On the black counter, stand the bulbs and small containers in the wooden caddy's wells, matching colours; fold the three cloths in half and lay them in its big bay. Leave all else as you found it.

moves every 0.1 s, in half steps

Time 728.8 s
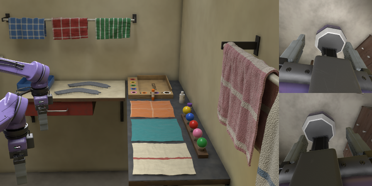C521 R405653460500600500536500407094e383603379 L397652545500600500536500407094e316595568

hold
R500496500 L500496500
R500484500e500484500 L500484500e500484500
R500468500e500468500 L500468500e500468500
R500450500e500450500 L500450500e500450500
R498436499e497440500 L500434500e500440497
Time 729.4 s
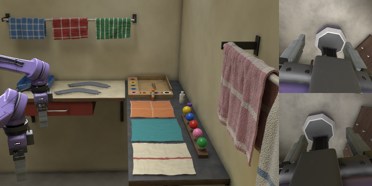C521 R405650460500600500536500407094e383599379 L397649545500600500536500407094e316591568

R498428499e496436502 L500428500e498438496
R500432500e497438500 L500432500e500438497
R500438500e499440502 L498438499e500440500
R500440500e500440500 L498442499e500440500
R500442500e500440500 L500442500e500440500
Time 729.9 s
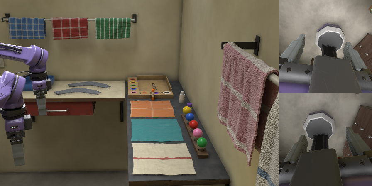C521 R405636460500600500536500407094e382587380 L397635545500600500536500407094e316579568

R500442500e500442500 L500442500e500440500
R500442500e500442500 L500442500e500442500
R500444500e500444500 L500444500e500444500
R500452500e503448500 L500452500e500446503
R500468500e504460498 L500468500e501458506
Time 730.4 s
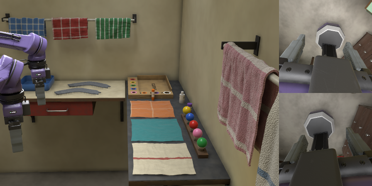C521 R405625460500600500536500407094e382576379 L397624545500600500536500407094e316568568

hold
hold
hold
hold
hold
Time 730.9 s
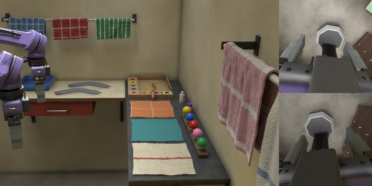C521 R405623460500600500536500407094e383573379 L397622545500600500536500407094e316565568

L503492502502500494500
L509486504504500488500
L517478507508500479500
L523470509511500471500
L526466509515500466500
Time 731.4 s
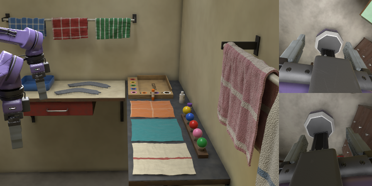C521 R405623460500600500536500407094e383573379 L400619546511599504536500407094e314564568

L527462510514500463500
L527462510514500463500
L529460511514500463500e468498509
L526464512515500466500
L523468509512500469500
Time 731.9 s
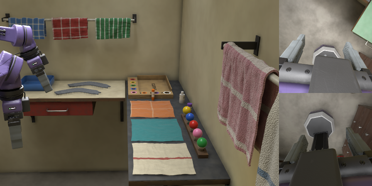C521 R405623460500600500536500407094e383573379 L405612548534593514536500407094e308563569

L517476507511500475500
L514480505506500482500e489506512
L508488503504500488500e495508511
hold
L502498501
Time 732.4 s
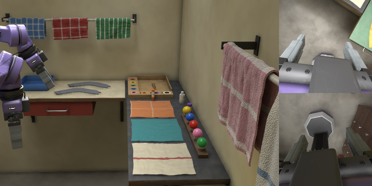C521 R405623460500600500536500407094e383573379 L407609549544588517537500407094e305564571

hold
hold
B500500501
B503500508
B509500520
R500500503 B517501537
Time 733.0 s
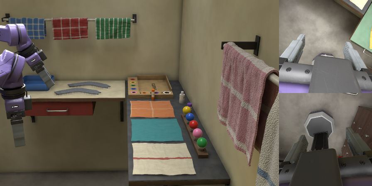C521 R406623464500600500539500408094e386573382 L406608553544588519540500408094e304564572

B524501551
R504502508 L502504507 B529502563
L500502507 B533502570
B535502577
R496498502 B536503578
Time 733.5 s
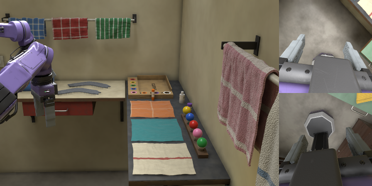C521 R417623497500600500560500420094e414573409 L396608583538588528560500420094e293564577

B535503578
B534502573
B530502563
B526501555
B519501543
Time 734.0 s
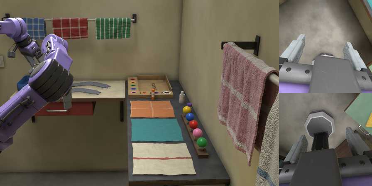C521 R420623531500600500577500436094e438572447 L379609610531588536577499436094e279564580

R499498494 L499498494 B513501528
L501498496
L502498494 B505500502
R502500494 B510500499
B520500500
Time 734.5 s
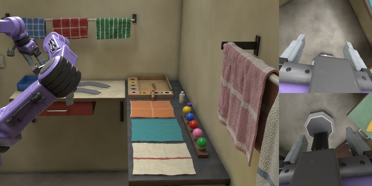C521 R420622536500600500579500438094e442573456 L377608614530588537579500439094e278564581

B528500500
L505506511499500502500 B536500499
B544500499
B551500499
B557500499
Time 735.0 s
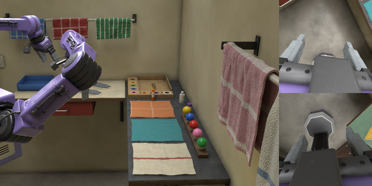C521 R433623553500600500579500438094e454573471 L390608631529588537579500439094e290564596

B562500499
B567500499
R500500503 B571500499
L500500500 B574500499
B576500500
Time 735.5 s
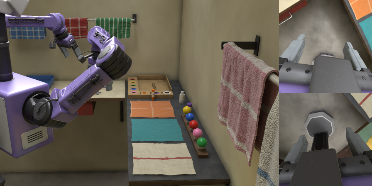C521 R455623581500600500579500438094e475573497 L412608659529588537579500438094e311564623

B577500500
L500500500 B577500500
B576500499
B574500500
B572500500
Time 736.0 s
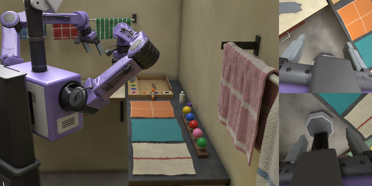C521 R479623611500600500579500438094e499573527 L436609689529588537579500438094e335564653

B568500500
B563500499
B558500499
B552500500
B545500500
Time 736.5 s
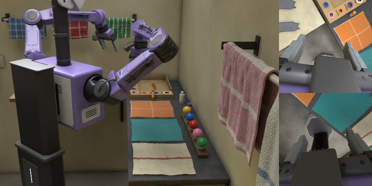C521 R498623635500600500579500438094e518573552 L455609713529588537579500438094e354564678

B537500500
B530500500
B521500500
B513500500
hold
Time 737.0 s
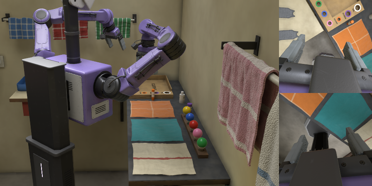C521 R505623644500600500578500438094e526573562 L462609722529588537579500438094e363564688

hold
hold
hold
hold
hold
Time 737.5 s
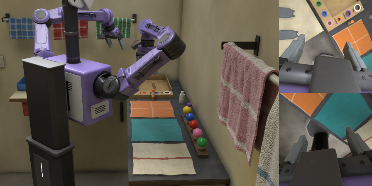C521 R505623643500600500579500438094e526573562 L462609722529588537579500438094e363564689

hold
hold
B500500499
B500500493
B500500482
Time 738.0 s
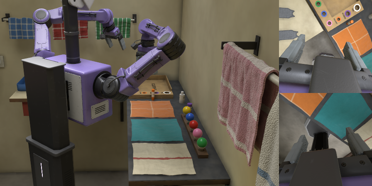C521 R505623643500600500578500437094e526573562 L463608721530588537578500437094e363564689

B500500470
R502500497 L502500497 B500500458
B500500449
L504500498 B500500439
B500500432
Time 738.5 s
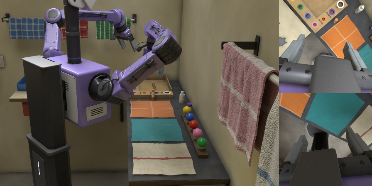C521 R512623626500600500566500425094e521573545 L484609711535588531566500425094e378564695

B500500425
R500500497 B500500420
B500500416
R500500497 L500498497 B500500414
B500500414
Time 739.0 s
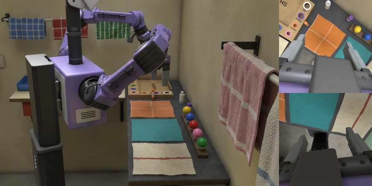C521 R518623596500600500542500409094e503573517 L515609685542588520543500410094e408564700

B500500415
B500500418
B500500423
B500500430
B500500437
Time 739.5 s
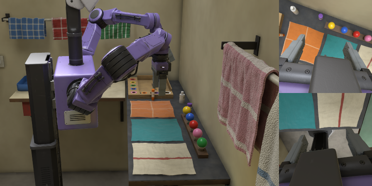C521 R516623570500600500519500402094e479573494 L535608657546588509519500402094e438564697

B500500445
B500500455
R500500503 L500500503 B500500466
L499500504 B500500478
B500500489
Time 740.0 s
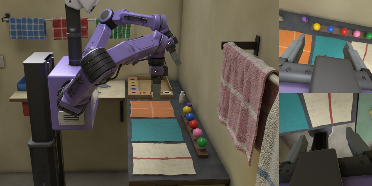C521 R511623554500600500504500400094e464573486 L543608638547588502504500400094e454564692

L498500506
R500498503
L499500502
hold
R500500500
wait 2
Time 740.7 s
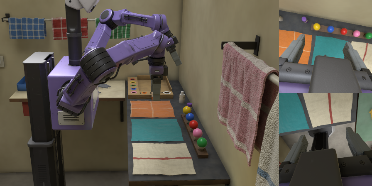C521 R511623555500600500504500400094e464573486 L543608638547588502504500400094e454564692

R495500494 L498510516500500500470
R486502485 L497522535500500503500e501524533
R477504473 L496538564e499546559
R468504466 L495552585499500504500e495558571
R464506461 L496562601499500504500e486562574
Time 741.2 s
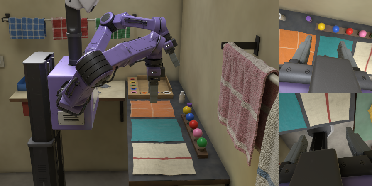C521 R508623551500600500504500400094e461574483 L543614647546589502504500400064e453569699

R461506459e471534454 L496566606500500507500e479562569
R460506456e477544453 L495566605500500507500
R460506456e481554451 L494568607500500507500
R461508454e481556454 L494568607501500506500
R462508457e482558457 L494568607501500506500
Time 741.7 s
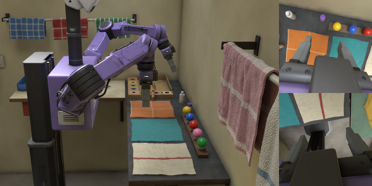C521 R500625542500600501504501400094e456583473 L542627668542591501503499400064e449582712

R460506456e478558459 L494568607501500506500
R460506456e474554464 L495568605500500507500
R461506454e473554465 L499572603
R460506456e472556467 L503574601501498506500
R462506457 L507578599501498506500
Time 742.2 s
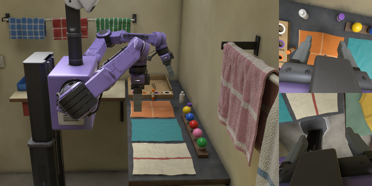C521 R492626534500600501504501400094e451594466 L542641689538592501503499400064e444595721

R462506457 L512582595501498506500
R460508456 L515586591501500506500
R460506456 L519588586
R465506460e474558481 L520582577500500503500
R469504465e481552486 L519572569500500503500
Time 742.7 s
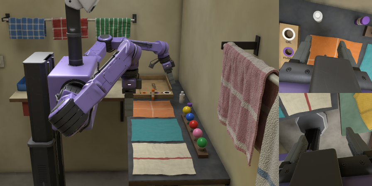C521 R485627526501600501504501400094e444605461 L545658706535594501504499400064e443602723

R476504472 L517558555
R481504479 L512544541
R488502486 L507526525
L503512512
hold
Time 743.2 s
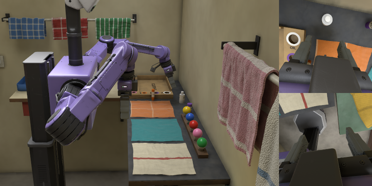C521 R482628522500600500504500400094e442611459 L547665712534594501503500400064e445604723

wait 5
L501498498
hold
hold
L500500500
hold
hold
L507508500
L514518501
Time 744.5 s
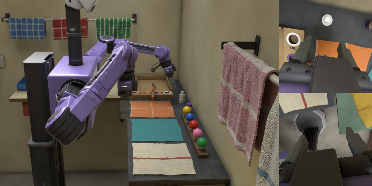C521 R482628522500600500504500400094e442611459 L547665712535594501504500400064e446604723

L524532501
L533542502502500501500
L539550501
L540552502
L540554502
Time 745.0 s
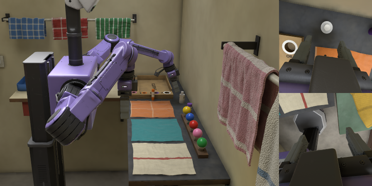C521 R482628522500600500504500400094e442611459 L554672712534594501504500400064e453602720

L540552502500500500500
L538548503
L535542503
L529534501
L522526501
